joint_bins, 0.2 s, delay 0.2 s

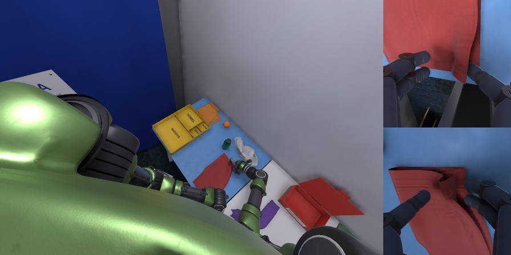R joints 13 -10 81 65 -67 80, 420 -157 40, 16 29 -94, -45 -83 -34, 44, tips 0 -31 145, 12 30 146, -12 30 146. L joints -77 -7 86 19 -68 125, 148 -79 41, 16 29 -94, -58 -74 -33, 44, tips 0 31 145, 12 -30 146, -12 -30 146. Torso joints 793. Base. Camera 92 27 1002, 45 21 -87, 42 -91 0

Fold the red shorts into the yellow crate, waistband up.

130 127 131 123 126 130 89 128 128 128 128 128 128 128 128 128 129 128 128 135 132 124 89 128 128 128 128 128 128 128 128 128 128 128 128 128
